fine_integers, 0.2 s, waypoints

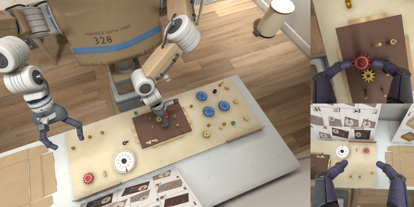R 457 -278 1069, 50 0 -87, 0 -100 0, 72, tips 0 -44 146, 0 44 147. L 400 104 850, 5 27 -96, 99 -15 1, 43, tips 0 29 130, 0 -30 131. Base. Camera 700 -41 1651, -42 13 -90, 34 94 -2
45693,-27849,106869,-30323,-59,-8139,7158,0,-4448,14597,0,4370,14669,40017,10436,85034,-22377,-19261,-3206,4297,0,2920,13025,0,-3036,13110,0,0,0

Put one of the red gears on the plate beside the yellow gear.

45686,-27843,106879,-30334,-63,-8142,7210,0,-4474,14598,0,4405,14670,39990,10434,87204,-22372,-19260,-3204,4962,0,3242,13023,0,-3342,13305,17,17,0
